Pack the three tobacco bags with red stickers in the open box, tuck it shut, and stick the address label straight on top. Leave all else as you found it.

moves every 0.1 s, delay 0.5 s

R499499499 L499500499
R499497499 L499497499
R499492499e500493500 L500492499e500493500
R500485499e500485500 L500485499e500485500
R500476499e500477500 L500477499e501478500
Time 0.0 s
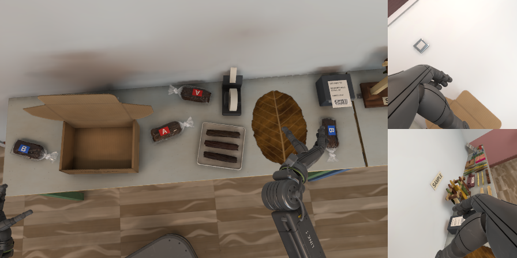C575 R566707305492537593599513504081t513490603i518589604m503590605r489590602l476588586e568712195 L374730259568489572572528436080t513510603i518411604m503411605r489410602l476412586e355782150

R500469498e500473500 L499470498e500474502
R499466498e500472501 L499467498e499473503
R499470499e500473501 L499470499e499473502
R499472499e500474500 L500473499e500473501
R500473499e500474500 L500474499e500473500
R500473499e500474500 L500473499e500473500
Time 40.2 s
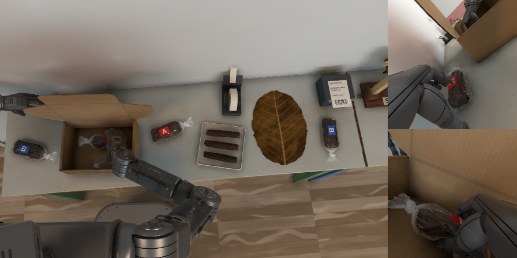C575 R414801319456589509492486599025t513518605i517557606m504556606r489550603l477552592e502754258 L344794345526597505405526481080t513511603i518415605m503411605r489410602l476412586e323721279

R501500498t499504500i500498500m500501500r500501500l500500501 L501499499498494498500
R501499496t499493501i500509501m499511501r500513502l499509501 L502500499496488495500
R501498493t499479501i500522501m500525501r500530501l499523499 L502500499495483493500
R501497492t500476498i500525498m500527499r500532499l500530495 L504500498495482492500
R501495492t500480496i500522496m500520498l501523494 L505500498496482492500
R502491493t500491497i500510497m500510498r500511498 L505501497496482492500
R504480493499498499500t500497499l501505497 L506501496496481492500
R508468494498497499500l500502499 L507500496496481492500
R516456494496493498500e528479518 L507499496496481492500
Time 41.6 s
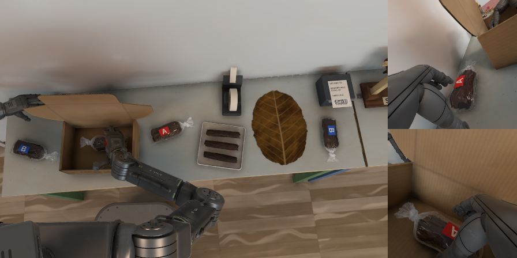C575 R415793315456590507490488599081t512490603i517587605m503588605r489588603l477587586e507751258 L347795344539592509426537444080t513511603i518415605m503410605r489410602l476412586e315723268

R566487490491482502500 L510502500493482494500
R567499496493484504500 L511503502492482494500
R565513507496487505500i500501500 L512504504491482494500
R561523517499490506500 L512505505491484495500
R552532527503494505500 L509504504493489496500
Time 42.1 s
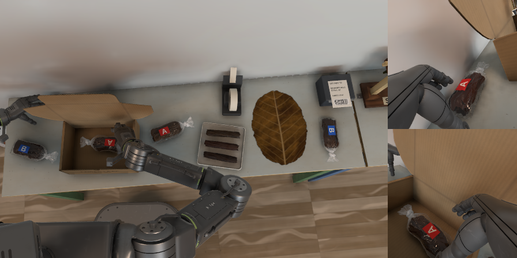C575 R433776311460591488469499595081t512490603i517587605m503588605r489588603l476587586e530731264 L351795344546588513448539424080t513511603i518415605m503410605r489410602l476412586e312724261

R542536532505496505500 L506502502496494498500
R530537530506498503500
R521532526506499502500
R512522516
hold
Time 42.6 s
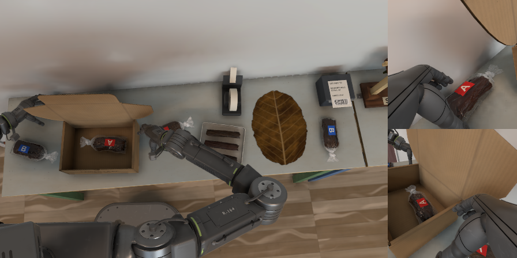C575 R458779312460587472450504586081t513490603i517588605m503588605r489588603l476587586e542714259 L355797346550585515471532410080t513511603i518415605m503410605r489410602l476412586e312725261

hold
hold
hold
hold
hold
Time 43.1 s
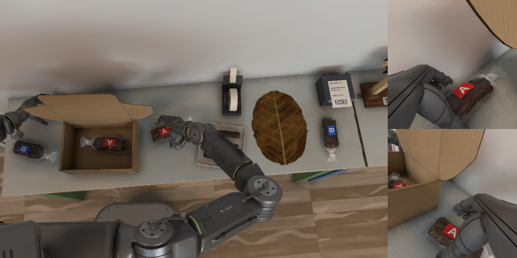C575 R469792323457587477447496585081t512490603i517588605m503588605r489588603l476587586e538720261 L356797346550585515475531408080t513511603i518415605m503410605r489410602l476412586e312725261

R499500499 L499499500
hold
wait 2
R502512506501501500500 L509505504495494498500
R504523511502501500500 L518511509490489496500
R505531512503502500500 L526515511489488495500
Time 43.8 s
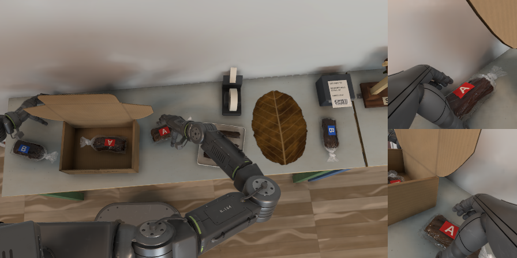C575 R469792324457587477448496585081t512490603i517588605m503588605r489588603l476587586e538720261 L356797347550585515475531408080t513511603i518415605m503410605r489410602l476412586e312725261

R504530509 L528516509491490496500
R502521504 L521511505495494497500
hold
R500503500501500500500 L504501499499499500500
R500500499
hold
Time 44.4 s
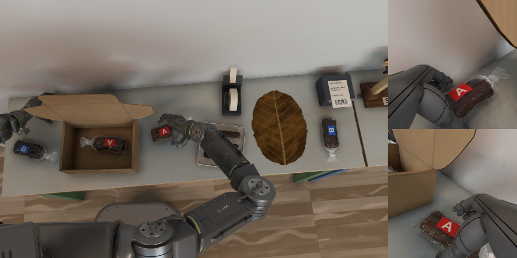C575 R469799327456588479449494586081t512490603i517588605m503588605r489588603l476587586e534727262 L361801349553584512486523404080t513511603i518415605m503410605r489410602l476412586e316726266

hold
hold
Rt500510501i500493501m500494500r500496500l500496502 Lt500495501i500503500m500506500r500506500l500504502
Rt500515501i500488501m500488500r500490500l500492504 Lt500489501i500509500m500511500r500511500l500508504
Rt500514500i500487500m500488500r500489499l500492504 Lt500488501i500508499m500512500r500511500l500508504
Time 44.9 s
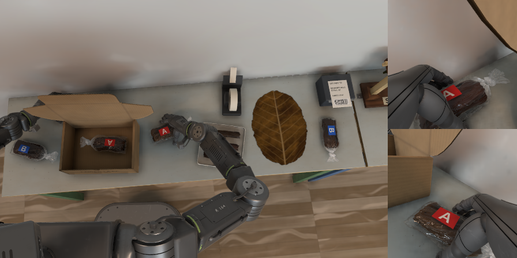C575 R470803328456588481449493586081t512490603i517588605m503588605r489588603l476587586e532729262 L366803350554583511490519402080t513511603i518415605m503410605r489410602l476412586e318727267

Rt500512500i500490500m500488500r500489500l500493503 Lt499486500i500506498m500512500r500511500l500506503
Rt500513500i500489500m500488500r500488500l500491502 Lt499487500i500507499m500512500r500511500l501508502
Rt500514500i500488500m500488500r500488500l500490501 Lt500487500i500512500m500512500r500511500l501511502
Rt500513500i500489500m500488500r500488500l500487500 Lt500487500i500513500m500512500r500511500l500511501
Rt500501500i500489500m500489500r500488500l500488500 Lt500488500i500512500m500512500r500512500l500512500
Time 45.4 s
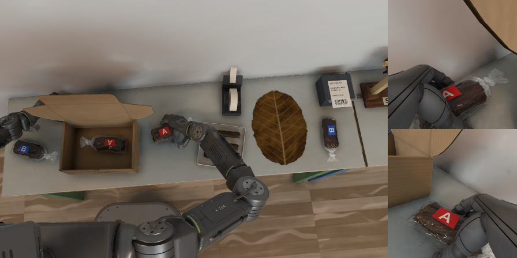C575 R470803328456588481449493586061t513504604i517576606m503578605r489580602l476580590e532729262 L366803350554584511490519402067t513502604i517424606m503421605r490420602l476419589e318727268

Rt501502499i500498499m500499499r500492500l500495500 Lt500493500i500511500m500505500r500506500l500510500
Rt501511498i500496499m500499499r499493500l500497500 Lt500503500i500505500m500506500r500506499l500504500
Rt501520497i500493498m500497499 Lt500500499i500502499m500502499r500505499l500504500
Rt501519497i500491499 Lt501491499i500504499m500503499r500505500l500504500
Rm500496499r500495500 Lt501483498i500508498m500504498
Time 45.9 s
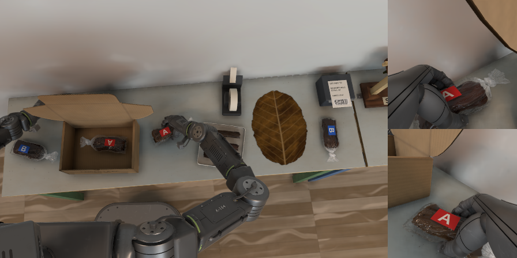C575 R470803328456588481449493586038t512513605i517565606m503562606r490566602l477563592e532729262 L366803350554584511490519402038t512487605i517435605m503438606r490437603l477435592e318727267

Rt501513497i500491499m500496499r500494500l500497500 Lt501480497i500509498m500505498r500503500
R500499499m500495499 L498498499i500509498
R500496498r500494499 L495496499t501486497m500505499r500503499l500502500
R499488498499501500500t500512497i500492498l501498500 L488492498t501487498i500508499r500504499
R498476497499502500500r500496500 L480486497500501500500i500508499l500503500
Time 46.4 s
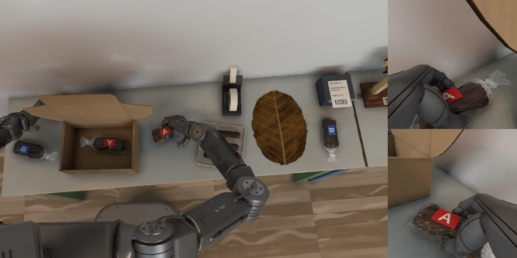C575 R470803328456588481449492586029t513521604i517563605m503561605r490563603l476561592e532729262 L366803350554583511490519402035t513487604i518438605m503441605r489443603l477443592e318727267

R494464492498503500500t500507499i500494499m500498500l500498500e517471503 L470480491500502501500i500508499
R489454484497504499500t500505500i500496500e522462500 L460475483499504502500t500487497i500509498m500505499r500504500l500503500
R482449477496505500500t500508499i500494500e521461499 L455473472499505502500
R476447471496505501500t500511498i500492499m500497500e518468493 L456472463499506502500t500486497i499509498m500505499
R471449469496505501500t501514497i500491498m500496499r500498499l500498500 L463470456499507501500r501503499
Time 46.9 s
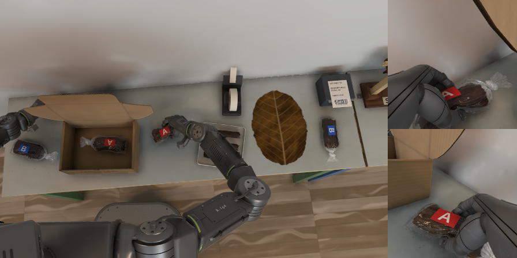C575 R470800328456588481450493586025t513522603i517561605m503558605r490557602l477558592e534726262 L363801350554584511490519402025t513481604i518441605m503444605r489445602l477445592e316725267

R468452469497505501500t501516496i500490498m500495499r500497499 L471467451500507500500m500505499l500502499
R469458473497506501500 L481462452500506498500i500509498r500503499
R471464478496508500500l501498500 L490457455500505497500
R478473485496507500500i500491498r500497500 L498455463500504497500t500485497i500509498r500504500
Rm500497499 L503458470l500502500
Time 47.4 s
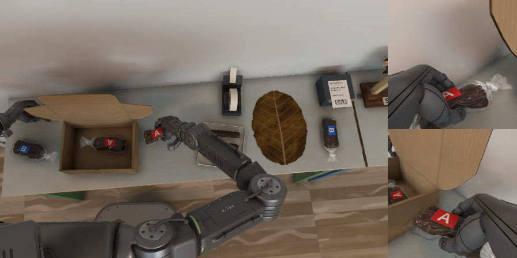C575 R463780319455587480455498589026t513521604i518561606m503558605r490556603l476557592e542712260 L346790338552585506483518403023t513480604i517443605m503446605r489447603l477447592e304713257

R495493497499502500500t500513497l500498500 L504467479500502498500t500486497
Rm500497499 Lt500488498
L502491495t500490498i500507499
Ri499491498m500496499 Lt500491498i500506499
Lt500492498i500505499m501503499r501504499
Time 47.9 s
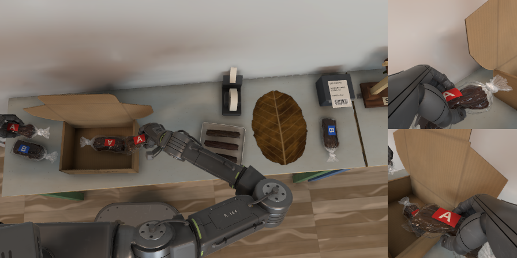C575 R452767310454586480463502593021t514524604i518560605m503556605r490554603l477556592e543712258 L342774321554584504477519405022t513480604i517444605m503447605r489448603l476448591e295698241

Rt500511497m500497499 Lt499493499l501502500
Rt500510497r500498499l500498500 Li500505499
Rt500509498i500492499 Lt500488498i500506498l500501500
R500500498i500493499 Lt500486498i500507498
Lm500504499
